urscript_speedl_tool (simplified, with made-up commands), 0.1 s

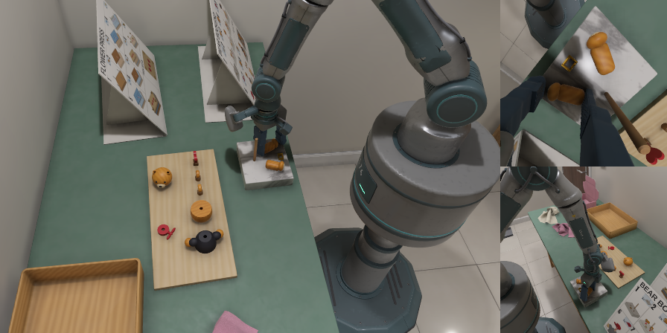R 84 923 834, 0 100 -2, -82 -1 -57, 61. Base. Camera 970, 4 77 64, 100 -5 0

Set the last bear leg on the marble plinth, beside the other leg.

speedl(in_tool([-0.001, 0.005, -0.011, 0.00, 0.00, 0.00]), a=5)
rq_move(81)
set_base([0.000, 0.000, 0.00])
